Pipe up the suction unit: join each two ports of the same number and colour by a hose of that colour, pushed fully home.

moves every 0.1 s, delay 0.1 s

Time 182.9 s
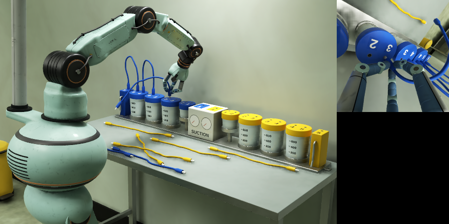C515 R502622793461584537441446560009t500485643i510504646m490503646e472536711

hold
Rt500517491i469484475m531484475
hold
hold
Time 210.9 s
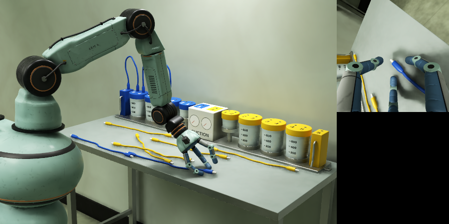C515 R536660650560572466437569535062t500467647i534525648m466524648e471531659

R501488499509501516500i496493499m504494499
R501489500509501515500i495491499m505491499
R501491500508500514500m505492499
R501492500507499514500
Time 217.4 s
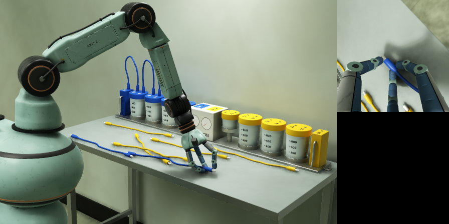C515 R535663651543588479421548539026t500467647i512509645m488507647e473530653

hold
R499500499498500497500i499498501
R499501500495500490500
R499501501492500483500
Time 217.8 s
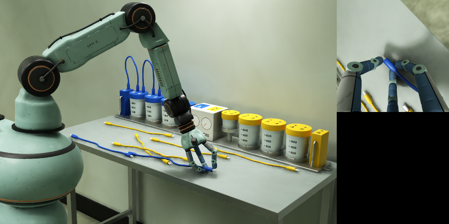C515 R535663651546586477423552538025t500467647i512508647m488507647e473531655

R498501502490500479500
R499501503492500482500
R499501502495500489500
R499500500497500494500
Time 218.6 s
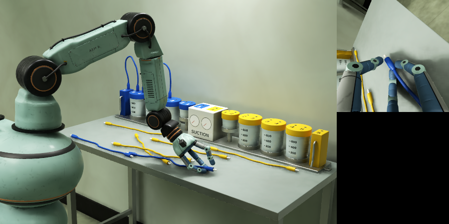C515 R535663652569564466443577528024t500467647i512507647m488506647e472539664

hold
hold
hold
R500499500510505495500t500513500i501500500m500501500
R500498499519510490500
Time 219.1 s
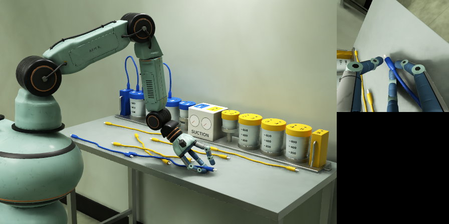C515 R535663652569563466444577530024t500467647i512507647m488506647e472539664

R499498498522508488500t500513500
R499498498521503487500t500503499i497498498m503498498
R499497498522500487500t500510495i486492492m514492492
R499495500520500488500t500518489i472484481m527484481
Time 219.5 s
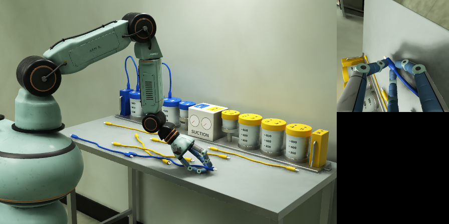C515 R535662651579558480462571559015t500480647i512506646m489507646e474539660

R499497500513500493500t500522487i468483476m531482476
Ri468484475m531483475
hold
hold
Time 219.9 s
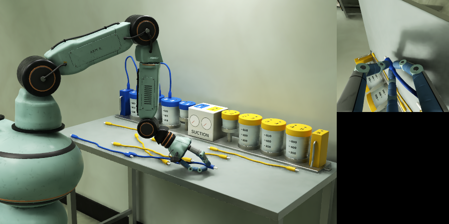C515 R534661652584554489468564570008t500484644i510503646m491503645e476540658

R500499500i469485475
Rm530485476
R500498500
R500496500
R500493500
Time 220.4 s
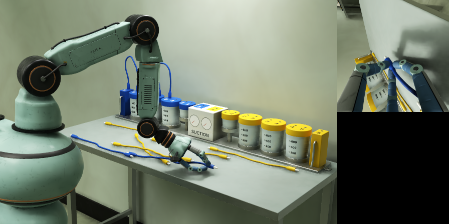C515 R534660652584554489468564569008t500484644i510503646m491503645e475539658

R500491500
R500489499
R500488499
R500492500
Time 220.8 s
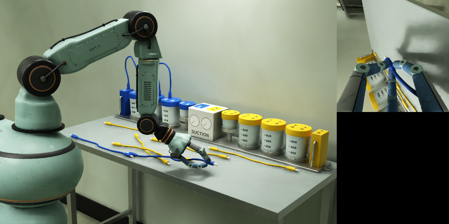C515 R534656652584554489468564569008t500484644i510503646m491503645e474535657

hold
hold
R505491506499502501500
R511482512497504502500
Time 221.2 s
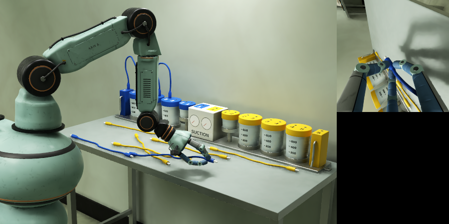C515 R535654652583554488468565569008t500484644i510503646m491503645e473533658

R515472519496506503500
R515466525497508504500
R504465529503509504500
R491467530509509502500
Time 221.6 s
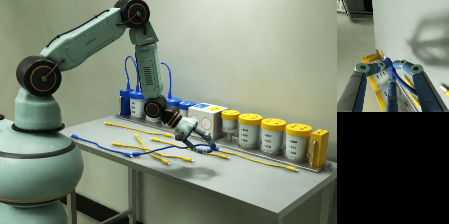C515 R540641660579557478472565570008t500484644i510503646m491503645e463522661

R482472526513509500500
R477477524515508499500
R475480522515508499500
R474479523516508499500
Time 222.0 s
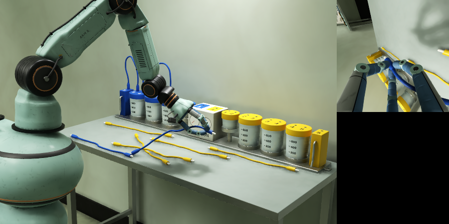C515 R532630672577561481482550585008t500484644i510503646m491503645e453512663

R472479525516507500500
R471481526515507501500
R468482528515507501500
R465483529514506502500
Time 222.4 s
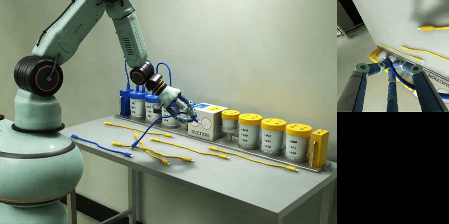C515 R519621684575565487492528596008t500484644i510503646m491503645e441503664

R465486530512505503500
R464489531511504504500
R464491531509503505500
R463492531508502506500
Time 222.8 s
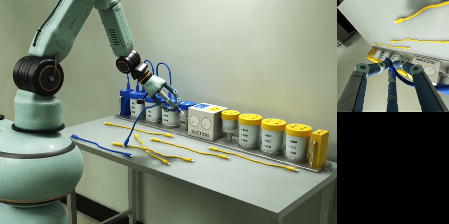C515 R503616697571570494498510599008t500484644i510503646m491503645e430497664

R463494531507501506500
R462495531507501506500
R463495531507501506500
R463495530507501507500
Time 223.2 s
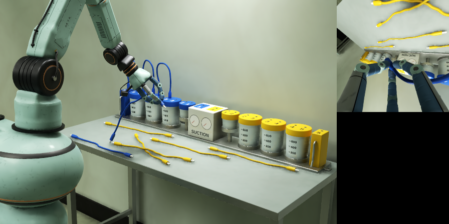C515 R486613711565576501500499600008t500484644i510503646m491503645e422495666

R462495531507501507500
R464495530506501506500
R471496524505500505500
R479497517504500504500
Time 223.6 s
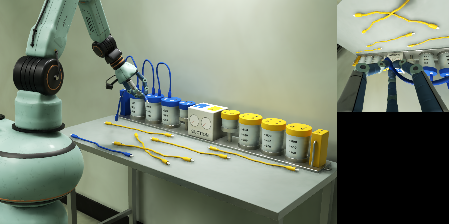C515 R470611725558581507502490599008t500484644i510503646m491503645e416494667

R490498509
R497499503501500501500
hold
hold
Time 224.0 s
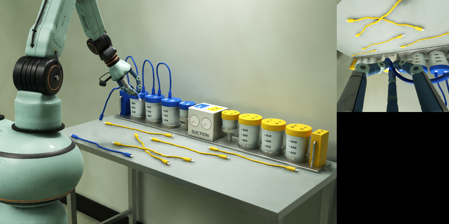C515 R466611728556582509503487599008t500484644i510503646m491503645e415494667

hold
hold
hold
B503500500
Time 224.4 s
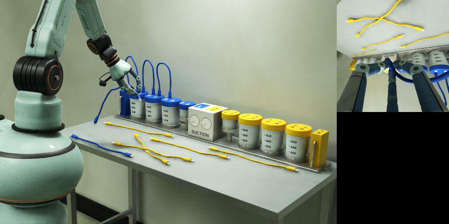C515 R466611728556582509503487599008t500484644i510503646m491503645e415494667

B513500500
B528499500
B541499500
B551498499
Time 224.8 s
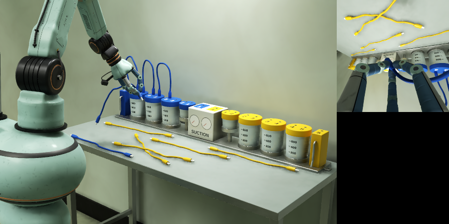C515 R471610733556582510502487599008t500484644i510503646m491503645e422494675

B554498499
B549499500
B540499500
B526499500
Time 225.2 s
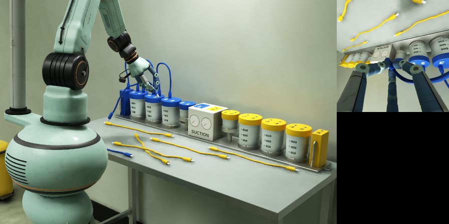C515 R487611751556582509503487599008t500484644i510503646m491503645e437494690

hold
hold
hold
hold
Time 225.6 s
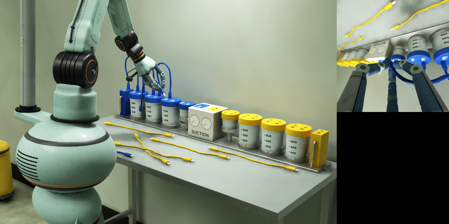C515 R490611753556582509503487599008t500484644i510503646m491503645e439494692

hold
hold
hold
hold
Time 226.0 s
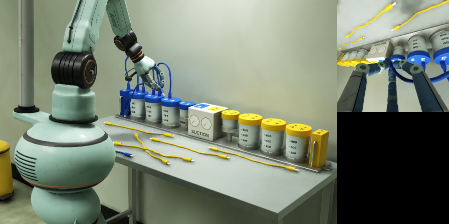C515 R490611753556582509503487599008t500484644i510503646m491503645e439494692

hold
hold
hold
hold
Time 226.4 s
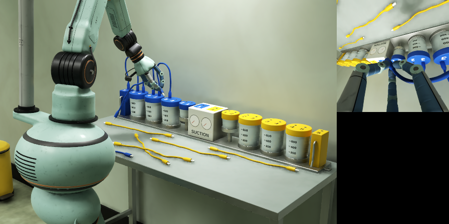C515 R490611753556582509503487599008t500484644i510503646m491503645e439494692

hold
R505500502502496503500
R510501505503492507500
R513501506504490509500
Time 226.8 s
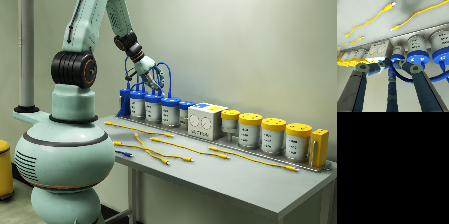C515 R491611754553584513499485599008t500484644i510503646m491503645e441493690

R515501507505488510500
R516501507505487511500
R516501507505488511500
R515501507505489509500
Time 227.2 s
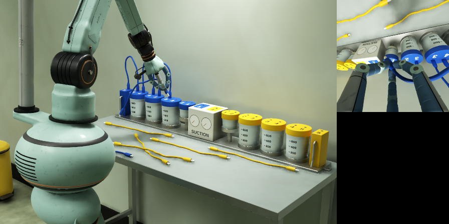C515 R497612757536589527485478596008t500484644i510503646m491503645e447493687

R514501506504490508500
R514501506504490508500
R515501507505489509500
R516501509505487510500
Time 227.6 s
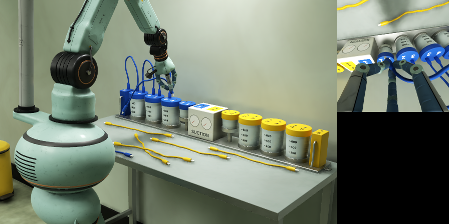C515 R504612760520591537474469591008t500484644i510503646m491503645e454496687

R517502511505486511500
R517503511505485510500
R516503511504484509500
R516503511503484509500
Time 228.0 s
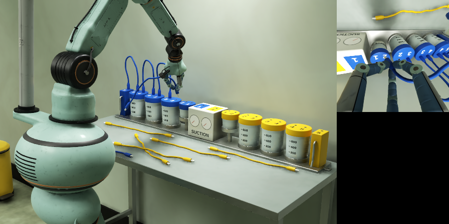C515 R510613765498589545461458582008t500484644i510503646m491503645e465503689

R516504512502484508500
R516505512502484506500
R516506512502484506500
R515506510501485506500
